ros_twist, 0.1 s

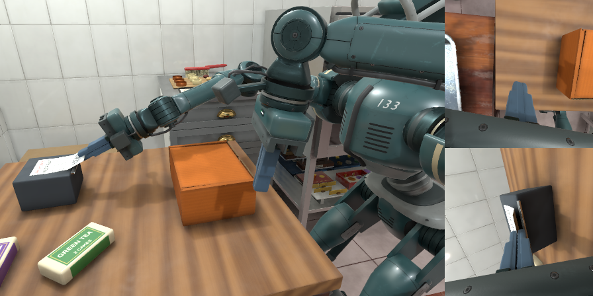R 805 -92 95, 91 0 -42, -42 -2 -91, 0. L 501 234 161, 17 -3 -98, -18 -98 0, 0. Base. Camera 657 578 385, -24 -88 -41, -96 26 0

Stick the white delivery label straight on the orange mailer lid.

right_twist: {linear: {x: 0.015, y: 0.002, z: 0.090}, angular: {x: 0.00, y: 0.00, z: 0.00}}
right_gripper: {position: 0.001}
left_twist: {linear: {x: 0.000, y: 0.000, z: 0.000}, angular: {x: 0.00, y: 0.00, z: 0.00}}
left_gripper: {position: 0.000}
cmd_vel: {linear: {x: 0.000, y: 0.000}, angular: {z: 0.00}}
